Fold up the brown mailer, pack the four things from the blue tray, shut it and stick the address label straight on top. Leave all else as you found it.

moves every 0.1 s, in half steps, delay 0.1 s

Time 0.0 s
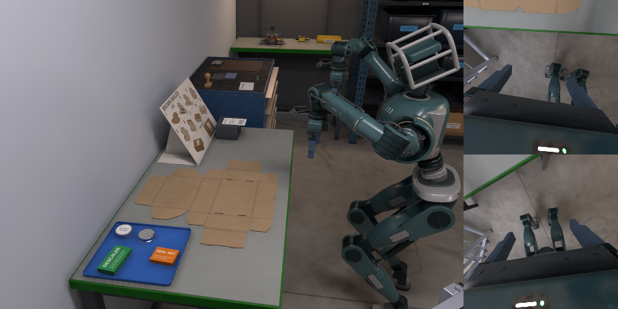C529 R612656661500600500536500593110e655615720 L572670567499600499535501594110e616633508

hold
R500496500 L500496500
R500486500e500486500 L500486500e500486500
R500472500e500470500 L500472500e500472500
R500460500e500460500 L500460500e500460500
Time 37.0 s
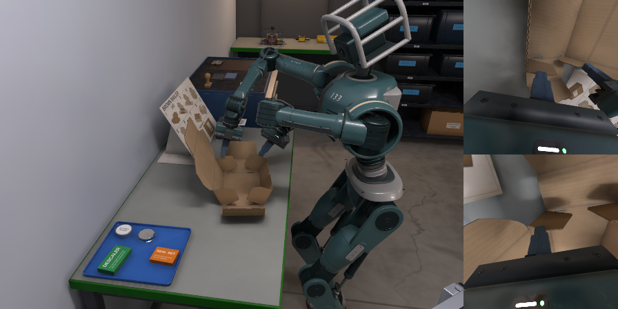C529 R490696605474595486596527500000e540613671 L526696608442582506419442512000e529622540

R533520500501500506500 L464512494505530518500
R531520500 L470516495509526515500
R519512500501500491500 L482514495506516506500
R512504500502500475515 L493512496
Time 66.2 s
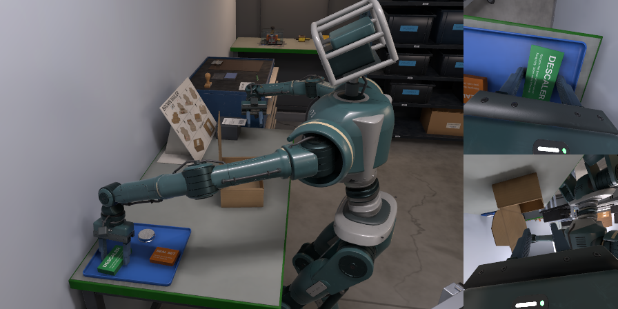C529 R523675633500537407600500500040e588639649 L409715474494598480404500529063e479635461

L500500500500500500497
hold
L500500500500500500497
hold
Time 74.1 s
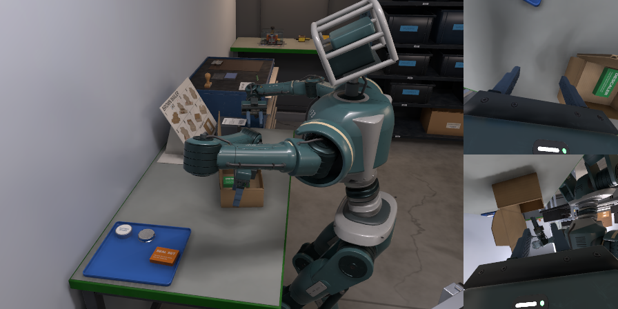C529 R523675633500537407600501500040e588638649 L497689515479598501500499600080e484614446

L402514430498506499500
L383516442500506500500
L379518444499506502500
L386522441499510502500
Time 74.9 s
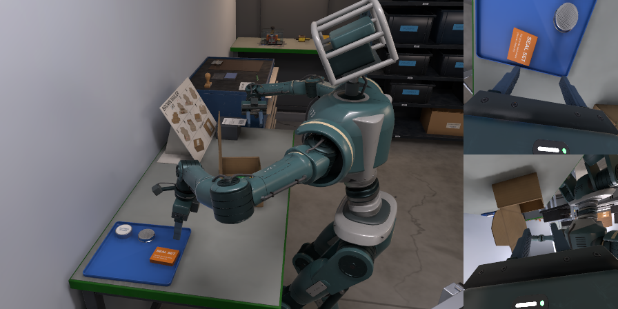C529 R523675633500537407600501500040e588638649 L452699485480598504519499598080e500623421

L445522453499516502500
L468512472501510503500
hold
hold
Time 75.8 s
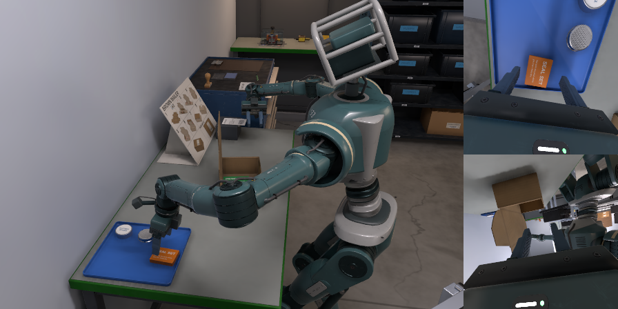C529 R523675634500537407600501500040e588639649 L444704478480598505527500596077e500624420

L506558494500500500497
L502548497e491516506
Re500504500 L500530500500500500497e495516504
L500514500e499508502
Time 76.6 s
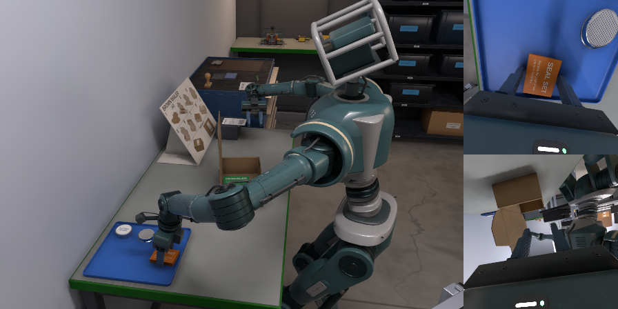C529 R523675634500537407600500500040e588639649 L445715478480598505527500596065e499627422

L500500500502500501497
hold
L500500500500500500497
hold
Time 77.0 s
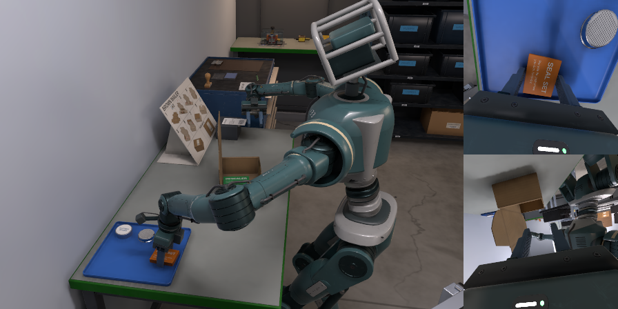C529 R523675633500537407600500500040e588639649 L445715478480598506527500596059e499627422

L500500500500500500497
hold
L500500500500500500497
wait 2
L500496500
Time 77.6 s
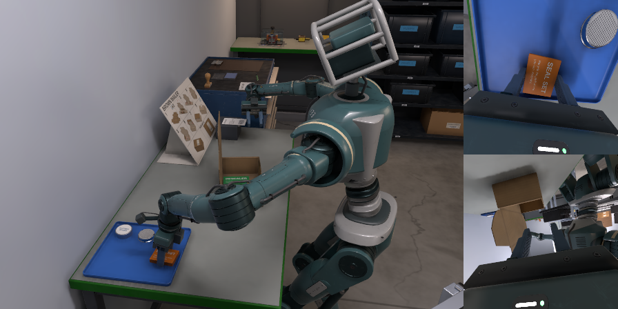C529 R523675633500537407600500500040e588639649 L445715478480598506527500596057e499627422

L500484500
L500470500
L500458500
L500454500
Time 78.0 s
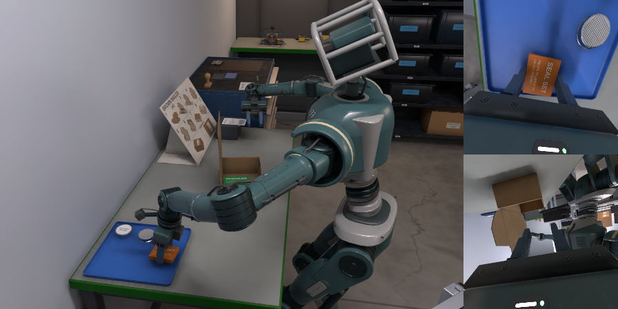C529 R523675633500537407600500500040e588639649 L445711477480598506527500596057e500627421

L500464500
L500480500
L499490502
hold
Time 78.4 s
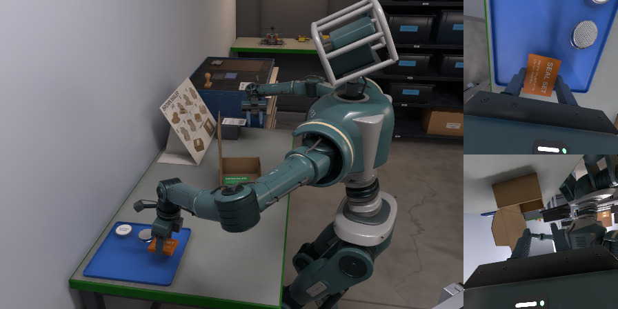C529 R523675633500537407600500500040e588639649 L445704478480598506527500596057e502626419

L500500500
hold
L503500502
L520496513500498500500
L541490529500496500500
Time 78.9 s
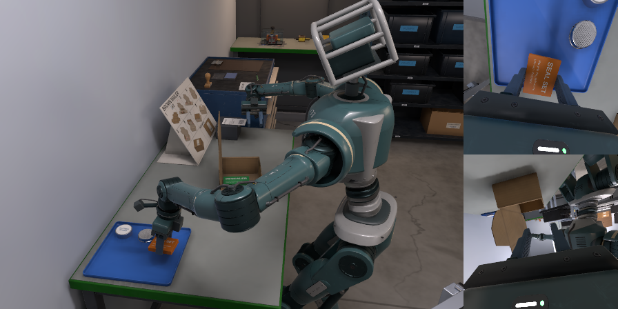C529 R523675633500537407600500500040e588639649 L446704478480598506526500596057e502626419

L571482548500492500500
L594476565498490499500
L604474571498488499500
L606474572500488500500e473486528
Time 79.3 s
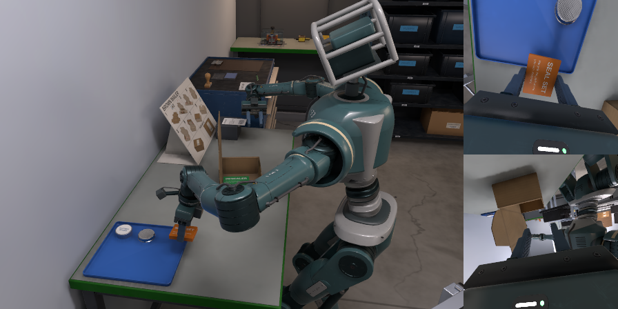C529 R523675633500537407600500500040e588639649 L462700490480598504521500598057e502626419

L607476571500490500500e459480545
L607474571500490500500
L606474572499488497500
L603476573499488497500
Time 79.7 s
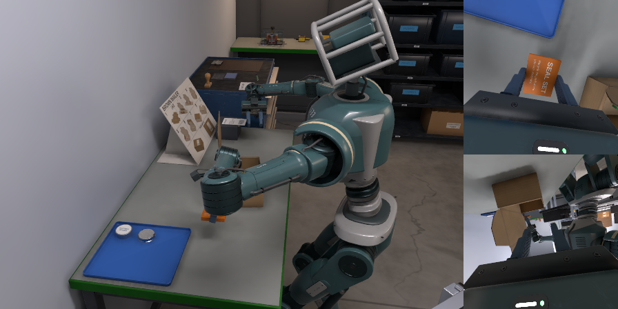C529 R523675633500537407600500500040e588639649 L489693507479598502511500599057e490621433

L591478577500488500500
L573482587500488500500e445478643
L542488605501490498500e463480652
L514494620501492498500
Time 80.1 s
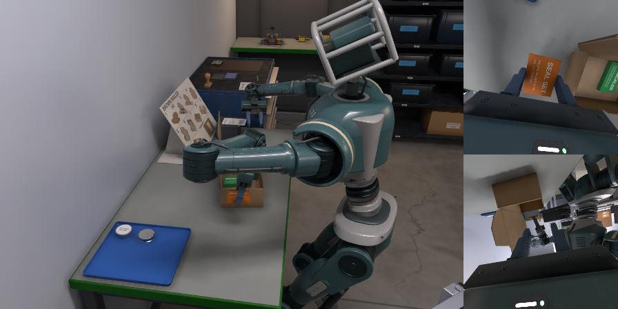C529 R523675633500537407600500500040e588639649 L504689524479598501504500600057e480618455

L499500628501494498500
L493508626500496500500
L487520620
L484534606
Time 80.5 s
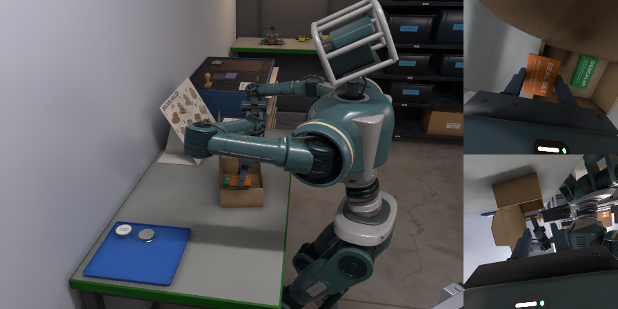C529 R523675633500537407600500500040e588639649 L505690551479598499500501600057e478618485

L486558574
L490580538
L493588515
L496582502
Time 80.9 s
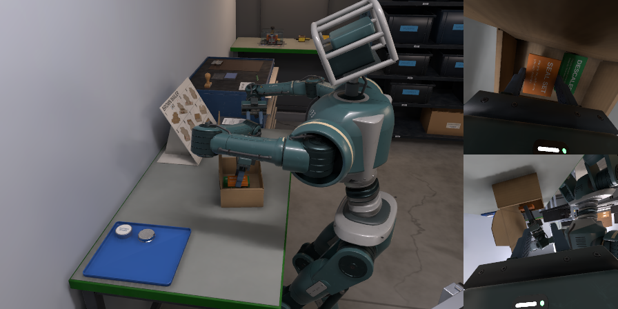C529 R523675634500537407600500500040e588639649 L504704564479598499500501600057e481626500

L498558499
L498534499
L497516501500498500500
L498506499500498500513
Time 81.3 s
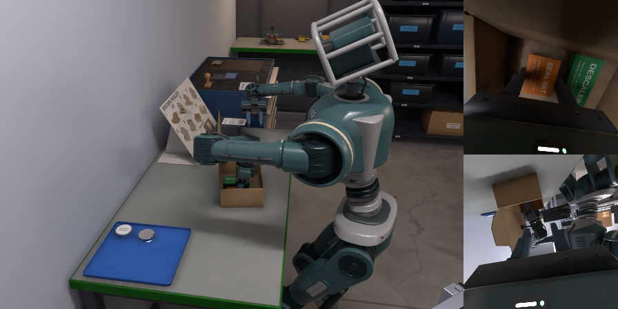C529 R523675633500537407600500500040e588639649 L503715564479598500500500600057e482634502

hold
L500500500
hold
L500498500
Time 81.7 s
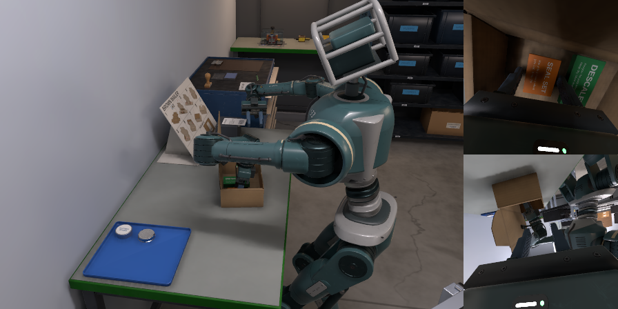C529 R523675633500537407600500500040e588639649 L503715564479598500499500600070e482634502

L500484500
L500462500
L500430500
Re500498500 L500404496e494438484
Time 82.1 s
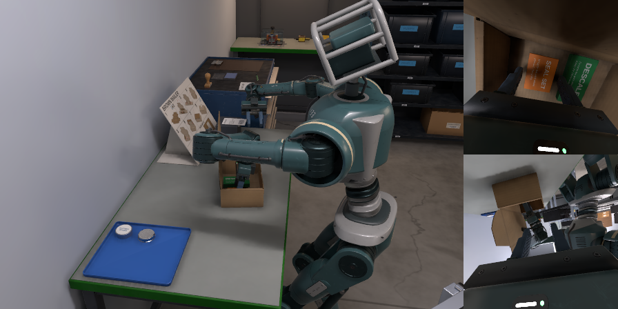C529 R523675634500537407600500500040e588639649 L503710564479598500499500600070e481632501

L504404472
L506420442500500500509
L505450406
L505476377
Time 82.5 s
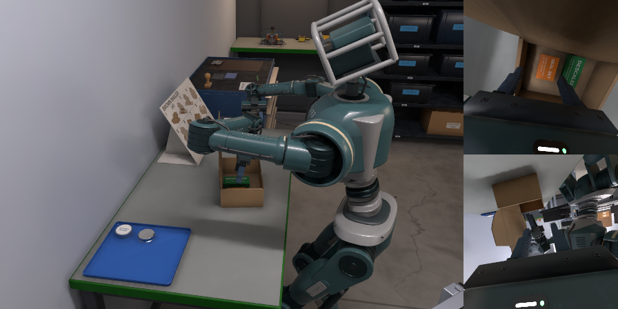C529 R523675634500537407600500500040e588639649 L504690553479598500499500600079e478618488

L498494361
L491502361
L481506367499498497500
L467508377499494497500e543506343
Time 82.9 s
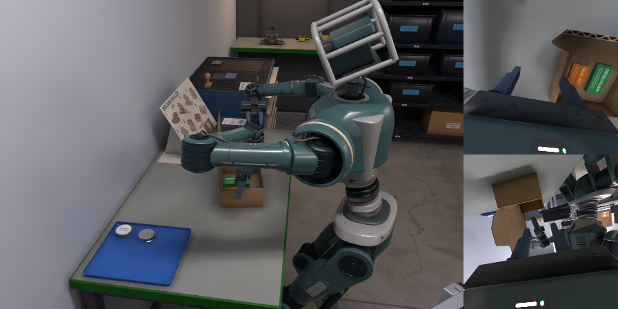C529 R523675634500537407600500500040e588639649 L501689523479598500499499600079e480618456

L437512398498482499500
L406514421500472500500
L384516436500468500500
L375516444497466501500
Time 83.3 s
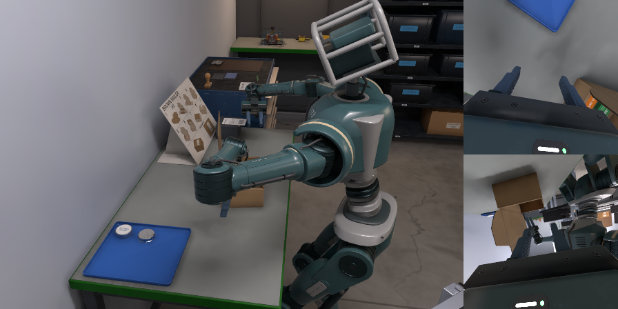C529 R523675633500537407600500500040e588639649 L482691505480598497481499598079e491621432

L372520459497464501500
L373522476500464500500
L371524494500466500500e472500539
L371526508499468502500e461500561
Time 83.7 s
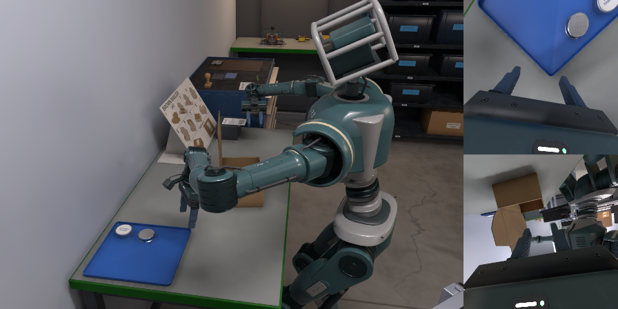C529 R523675633500537407600500500040e588639649 L458695498482598492459500591079e491623431

L373528516499468502500e457502579
L379528518499470502500
L403518514501476503500
L436512511501484503500
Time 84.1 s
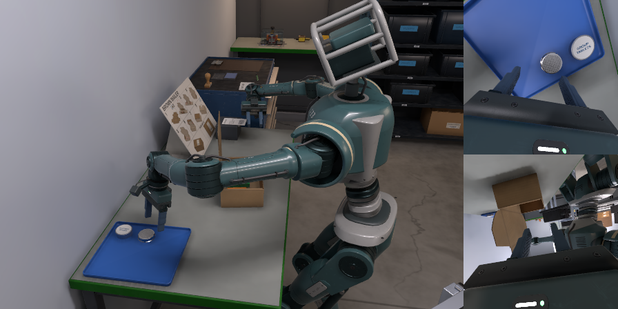C529 R523675634500537407600500500040e588639649 L430701502484598487438500578079e481624450

L468508506
hold
L499502502
hold
hold
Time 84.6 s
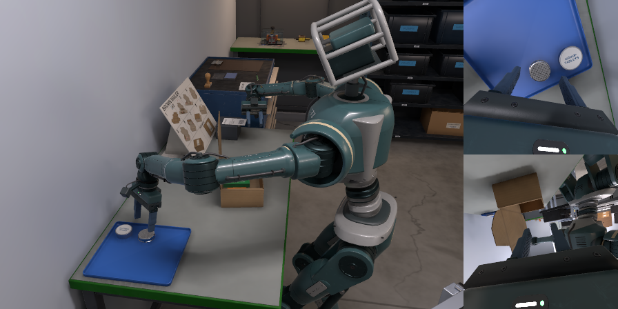C529 R523675633500537407600500500040e588639649 L426702502484598487436500576079e480625453

L502526504500500500497
L503550507
L502558504500500500497
L501550503500500500500
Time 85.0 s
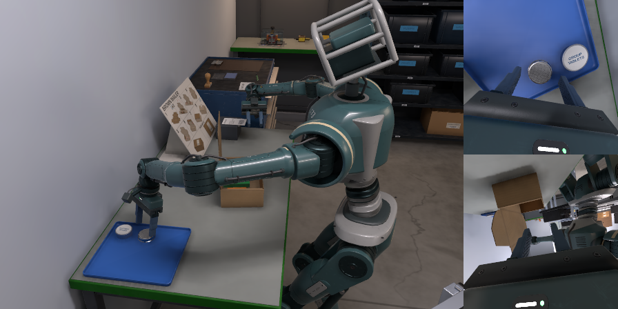C529 R523675634500537407600500500040e588639649 L427711503484598487436500577073e480629455

L500532500500500500497
L500514500
L500504500500500500497
hold
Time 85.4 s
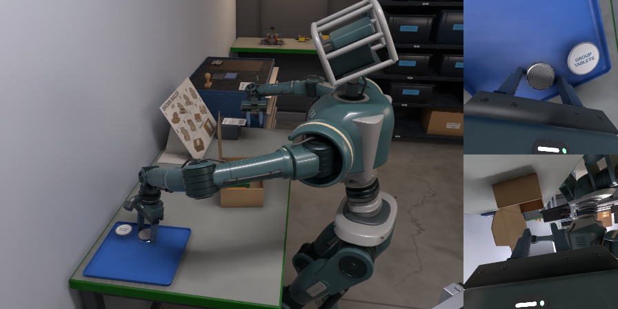C529 R523675633500537407600500500040e588639649 L427715503484598487436500577067e479631456

L500500500500500500497
hold
L500498500500500500497
hold
